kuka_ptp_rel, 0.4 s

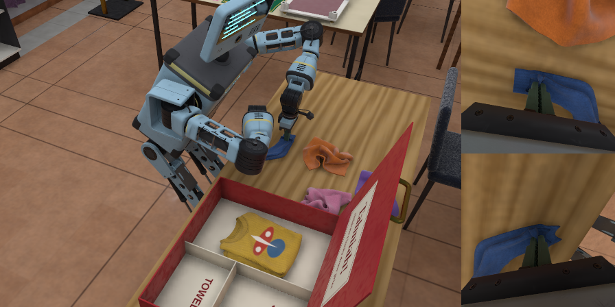R joints 115 17 -103 130 78 -81 -9, 294 -34 824, -1 0 -100, -83 -55 1, 3. L joints 135 30 -123 125 -92 62 92, 383 123 825, 0 0 -100, 0 -100 0, 3. Torso joints 382. Base. Camera 786 -1303 2056, -32 67 -67, 90 43 0

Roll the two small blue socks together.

R: PTP_REL {A1 -0.22, A2 0.46, A3 -0.39, A4 1.82, A5 -0.79, A6 -0.14, A7 1.01}
R: GRIP(26.2)
L: PTP_REL {A1 0.05, A2 1.65, A3 -0.60, A4 0.40, A5 -0.48, A6 -0.02, A7 -1.18}
L: GRIP(29.1)
